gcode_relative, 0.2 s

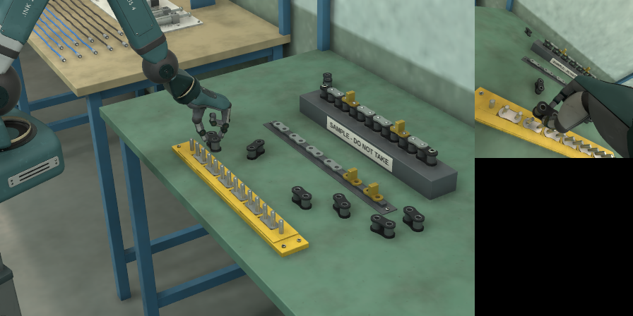R 499 -140 106, 4 8 -100, 89 -45 0, 12, tips 15 27 124, 15 63 125, 7 45 62. Base. Camera -566 -1304 950, 60 62 -50, 70 -72 -5

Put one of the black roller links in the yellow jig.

G91 G1 X7.1 Y43.3 Z-0.5 A-0.3 B-0.1 C5.7 S0.0
